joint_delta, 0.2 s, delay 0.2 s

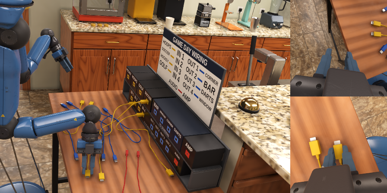R joints 9 -12 119 -24 -107 87, 331 -342 818, -9 -38 -92, -97 22 0, 20. L joints 57 2 118 40 -112 -65, 383 440 922, 52 -29 -81, -46 -89 2, 34. Torso joints 668. Base. Camera 76 -1300 1662, 38 81 -44, 92 -36 14

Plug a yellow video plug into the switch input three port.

R460508609466459496480 B500500500
